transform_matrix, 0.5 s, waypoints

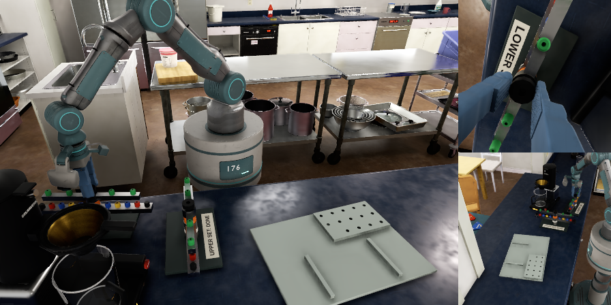R 286 -534 143, 0 0 -100, 98 -20 0, 33. Base. Camera 1120 -377 720, -81 29 -52, 34 94 -1
matrix: 0.204 0.979 -0.002 0.286 0.979 -0.204 0.003 -0.534 0.002 -0.003 -1.000 0.143; gripper: 0.033
base: 0.000 0.000 0.000

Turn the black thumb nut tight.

matrix: 0.674 0.739 -0.001 0.282 0.739 -0.674 0.004 -0.541 0.003 -0.003 -1.000 0.143; gripper: 0.030
